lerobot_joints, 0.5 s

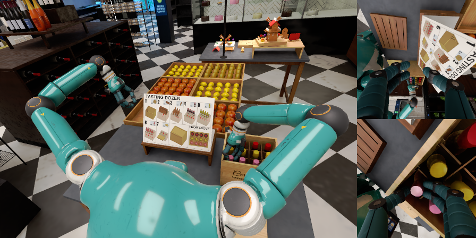R joints 111 66 -112 108 122 -62 92, 392 -190 191, -20 15 -97, 69 -68 -25, 24, tips 0 -21 145, 12 21 147, -12 19 147. L joints 114 91 -91 87 -42 89 23, 435 316 426, 1 -49 -87, 100 1 1, 26, tips 0 22 146, 12 -21 147, -12 -21 147. Torso joints 485. Base. Camera -211 -205 902, 73 31 -61, 31 -94 -11
{"right_j1.pos": 111.3, "right_j2.pos": 65.7, "right_j3.pos": -112.5, "right_j4.pos": 107.5, "right_j5.pos": 122.1, "right_j6.pos": -62.5, "right_j7.pos": 91.6, "right_grip.pos": 19, "right_thumb_x.pos": 0.0, "right_thumb_y.pos": -20.6, "right_thumb_z.pos": 145.0, "right_index_x.pos": 11.5, "right_index_y.pos": 21.4, "right_index_z.pos": 146.6, "right_middle_x.pos": -11.5, "right_middle_y.pos": 19.5, "right_middle_z.pos": 146.7, "left_j1.pos": 114.2, "left_j2.pos": 90.7, "left_j3.pos": -90.6, "left_j4.pos": 87.4, "left_j5.pos": -41.8, "left_j6.pos": 88.9, "left_j7.pos": 23.2, "left_grip.pos": 20, "left_thumb_x.pos": 0.0, "left_thumb_y.pos": 21.8, "left_thumb_z.pos": 145.7, "left_index_x.pos": 11.5, "left_index_y.pos": -20.9, "left_index_z.pos": 146.8, "left_middle_x.pos": -11.5, "left_middle_y.pos": -20.9, "left_middle_z.pos": 146.7, "t1.pos": 485.1, "forward.pos": 0.0, "left.pos": 0.0, "turn_left.pos": 0.0}

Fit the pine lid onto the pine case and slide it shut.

{"right_j1.pos": 116.9, "right_j2.pos": 66.2, "right_j3.pos": -108.5, "right_j4.pos": 102.9, "right_j5.pos": 125.7, "right_j6.pos": -74.9, "right_j7.pos": 76.5, "right_grip.pos": 20, "right_thumb_x.pos": 0.0, "right_thumb_y.pos": -21.5, "right_thumb_z.pos": 145.1, "right_index_x.pos": 11.5, "right_index_y.pos": 20.4, "right_index_z.pos": 146.6, "right_middle_x.pos": -11.5, "right_middle_y.pos": 21.7, "right_middle_z.pos": 146.8, "left_j1.pos": 114.3, "left_j2.pos": 90.7, "left_j3.pos": -90.5, "left_j4.pos": 87.4, "left_j5.pos": -41.8, "left_j6.pos": 89.0, "left_j7.pos": 23.2, "left_grip.pos": 21, "left_thumb_x.pos": 0.0, "left_thumb_y.pos": 21.7, "left_thumb_z.pos": 145.8, "left_index_x.pos": 11.5, "left_index_y.pos": -21.3, "left_index_z.pos": 146.9, "left_middle_x.pos": -11.5, "left_middle_y.pos": -21.3, "left_middle_z.pos": 146.8, "t1.pos": 484.8, "forward.pos": 0.1, "left.pos": 0.0, "turn_left.pos": 0.0}
